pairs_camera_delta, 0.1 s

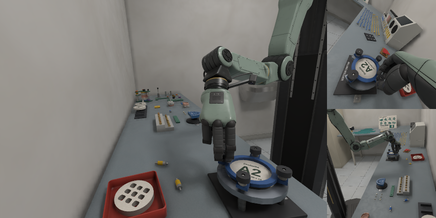R 156 112 403, 8 96 25, -34 26 -90, 17, tips 20 38 148, 31 74 149, 8 73 149, -13 52 67. Camera 317, -8 -96 -25

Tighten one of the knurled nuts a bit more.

position x=+1 y=-1 z=+0 rotation rx=+0.2 ry=+2.2 rz=+0.6 grip=-15 thumb thumb_x=+4 thumb_y=+25 thumb_z=-9 index index_x=-2 index_y=-13 index_z=-5 middle middle_x=+0 middle_y=-12 middle_z=-5 ring ring_x=+0 ring_y=+0 ring_z=+0
